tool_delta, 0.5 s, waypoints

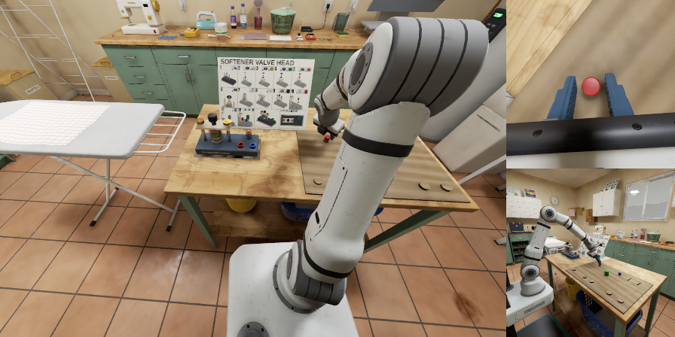R 332 482 587, 39 87 31, 64 -1 -77, 33. Base. Camera 527, 0 77 63, 100 0 0

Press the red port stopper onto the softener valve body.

R495500507500500500500 B500500500
